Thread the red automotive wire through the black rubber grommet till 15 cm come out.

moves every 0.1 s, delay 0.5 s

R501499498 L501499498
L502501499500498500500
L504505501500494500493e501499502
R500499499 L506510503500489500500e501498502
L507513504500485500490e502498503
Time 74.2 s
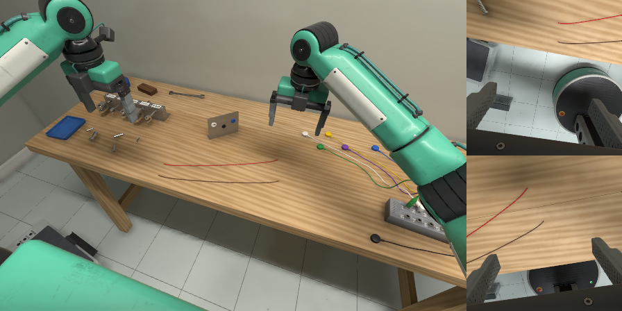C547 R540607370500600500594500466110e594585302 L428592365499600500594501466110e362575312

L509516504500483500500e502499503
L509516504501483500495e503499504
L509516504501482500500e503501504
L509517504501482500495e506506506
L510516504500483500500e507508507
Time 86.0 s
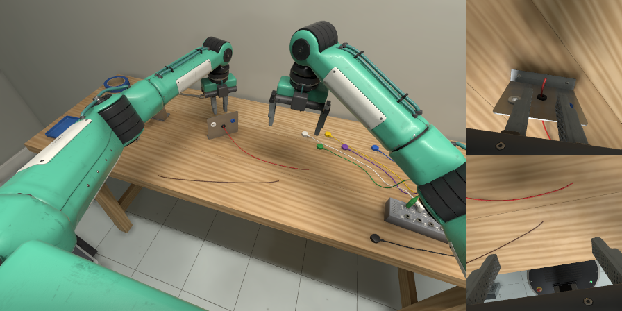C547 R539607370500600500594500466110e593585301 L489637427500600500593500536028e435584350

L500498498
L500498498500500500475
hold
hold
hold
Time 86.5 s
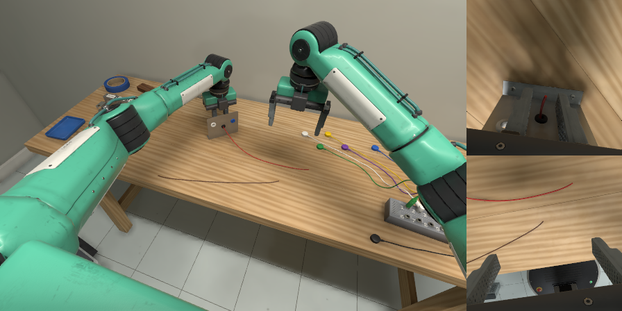C547 R539607370500600500594500466110e593585301 L489648426500600500594500535028e438589348

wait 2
L498499504502500499500
L495500511505500498500
L492502519508500496500
L490503524510501494500
L488503527511501494500
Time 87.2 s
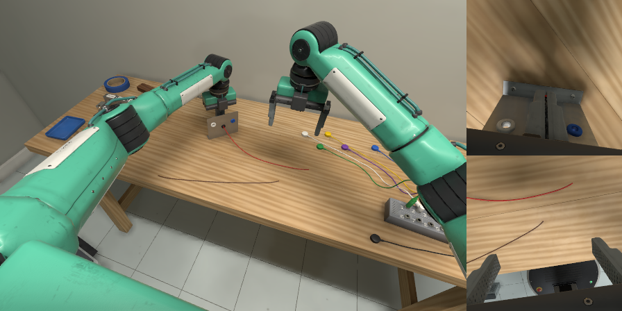C547 R539607370500600500594500466110e593585301 L489648427500600500594500535001e437589348

L488504528512501494500
L488505528512500494500
L488506527511500494500
L490507524511501494500
L492507522510501495500
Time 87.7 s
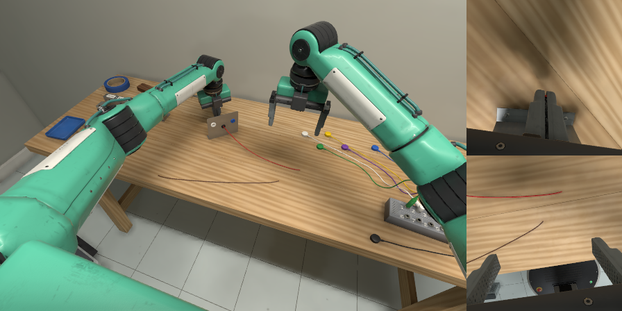C547 R539607370500600500594500466110e593585301 L486650436507599512594489533001e436590348

L493506516508500496500
L496502510505500497500
L498501503503500499500
L500498499
hold
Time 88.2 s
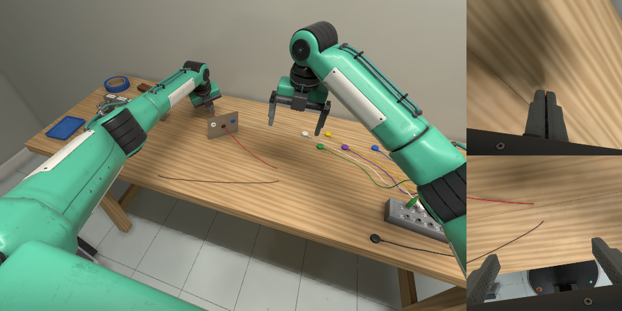C547 R540607370500600500594500466110e593585301 L480654452519593531592472528001e435591348

hold
hold
hold
L501497497
L502497496
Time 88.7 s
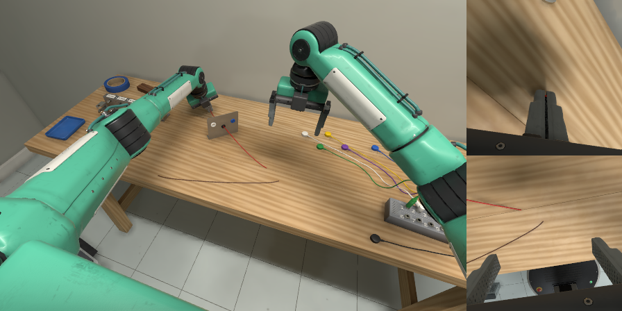C547 R539607370500600500594500466110e593585301 L478655457522590537591467526001e438592348

hold
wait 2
L500497498500500500524
hold
L501498497
hold
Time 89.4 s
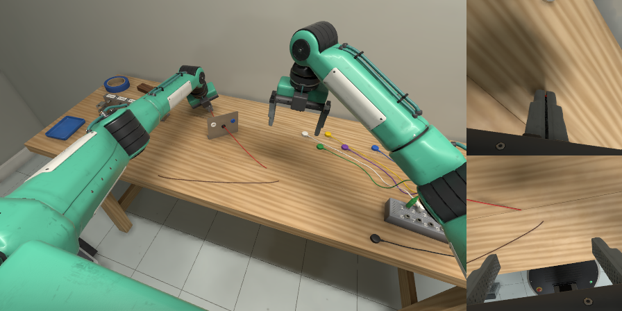C547 R540607370500600500594500466110e594585301 L478655456522590537591467526001e437592347

L499494495499500501508
L498487490498500501500
L496478484496499502516
L493470478493499504500e481488502
L493464476492499504515
L493462475492499504500
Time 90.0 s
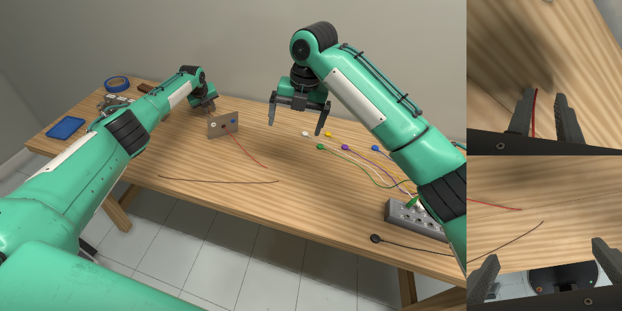C547 R540607370500600500594500466110e594585301 L478655456522590537591467526025e437592347

L494469477493499504506
L496477483494500503500
L498486490496500501500
hold
hold
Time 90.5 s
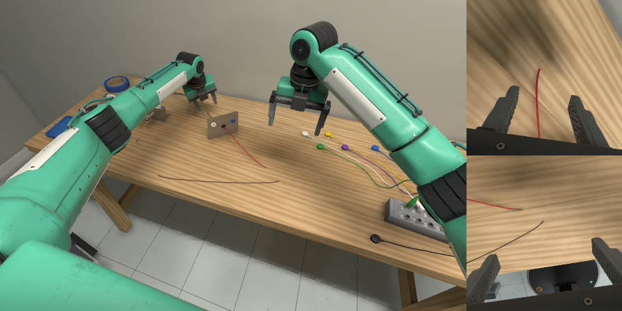C547 R540607370500600500594500466110e594585301 L476643448517594529592474530064e426588347

L501498498
hold
hold
hold
hold
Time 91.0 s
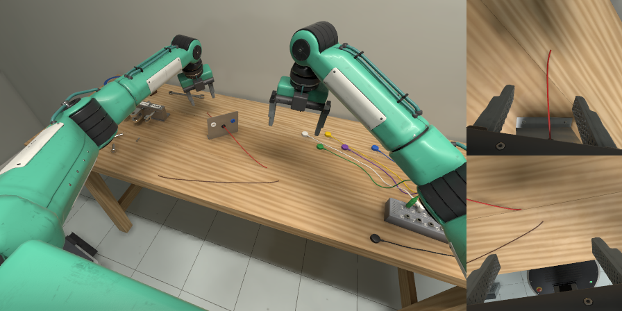C547 R540607370500600500594500466110e594585301 L473633441512597521592481533070e421585347

hold
hold
hold
hold
hold
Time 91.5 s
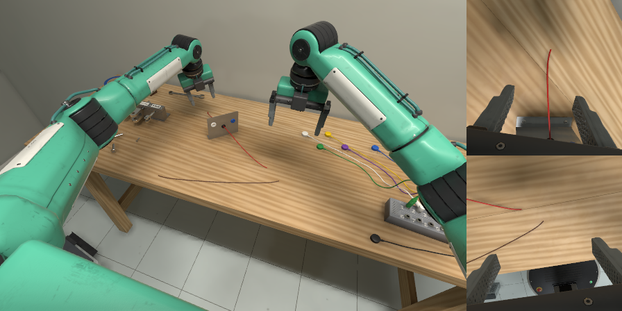C547 R540607370500600500594500466110e594585301 L473633441512597521592481533070e421585348

hold
hold
hold
hold
hold
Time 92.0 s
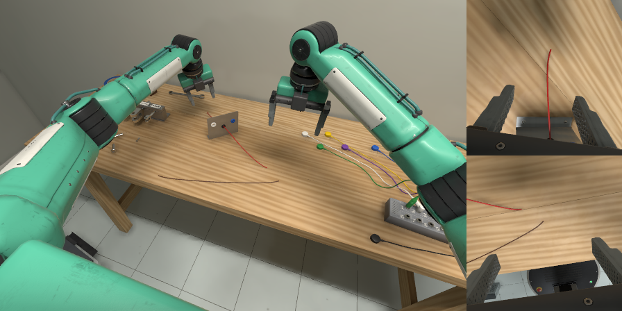C547 R540607370500600500594500466110e594585301 L473633441512597521592481533070e421585347

done
